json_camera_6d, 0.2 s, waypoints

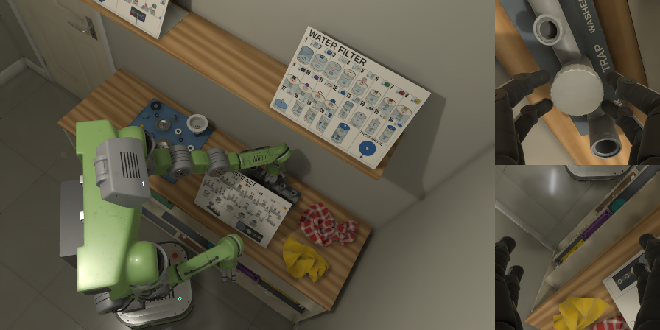R -89 404 1543, -12 46 88, -20 -88 43, 126, tips 18 -74 147, 18 74 147, -18 74 147, -18 -74 147. L 122 60 1888, -11 46 88, -85 42 -33, 57, tips 18 36 146, 18 -36 146, -18 -37 146, -18 36 146. Base. Camera 1775, 12 -46 -88
{"right": {"position": [-0.089, 0.404, 1.543], "rotation": [-0.972, 0.126, -0.196, -0.201, -0.878, 0.434], "gripper": 0.126, "thumb": [0.018, -0.074, 0.147], "index": [0.018, 0.074, 0.147], "middle": [-0.018, 0.074, 0.147], "ring": [-0.018, -0.074, 0.147]}, "left": {"position": [0.122, 0.060, 1.888], "rotation": [0.518, 0.784, -0.342, -0.848, 0.418, -0.326], "gripper": 0.057, "thumb": [0.018, 0.036, 0.146], "index": [0.018, -0.036, 0.146], "middle": [-0.018, -0.037, 0.146], "ring": [-0.018, 0.036, 0.146]}, "base": [0.000, 0.000, 0.000]}

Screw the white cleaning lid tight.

{"right": {"position": [-0.089, 0.403, 1.543], "rotation": [-0.972, 0.125, -0.197, -0.201, -0.878, 0.434], "gripper": 0.126, "thumb": [0.018, -0.074, 0.147], "index": [0.018, 0.074, 0.147], "middle": [-0.018, 0.074, 0.147], "ring": [-0.018, -0.074, 0.147]}, "left": {"position": [0.122, 0.060, 1.888], "rotation": [0.503, 0.791, -0.348, -0.857, 0.404, -0.321], "gripper": 0.054, "thumb": [0.018, 0.034, 0.146], "index": [0.018, -0.033, 0.146], "middle": [-0.018, -0.034, 0.146], "ring": [-0.018, 0.033, 0.146]}, "base": [0.000, 0.000, 0.000]}
